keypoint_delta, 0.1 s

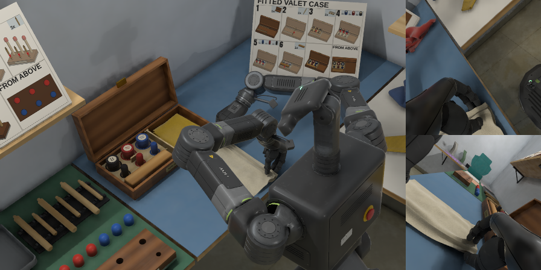R 15 1468 1501, -24 94 -24, -66 -34 -67, 21, tips 15 30 125, 24 64 126, 7 67 127, -10 41 62, -21 40 56. L 155 1471 1361, -24 94 -24, -66 -34 -66, 19, tips 15 -29 124, 25 -63 126, 6 -64 126, -10 -40 62, -21 -39 56. Base. Camera 1496, -3 69 72, 100 5 0

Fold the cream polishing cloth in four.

R501500500513508515485493486t500488500i500510499m500508499r500500502l500499502 L500500500486493486515508515t500511500i499489500m500489499r500500503l500499503 B500500500
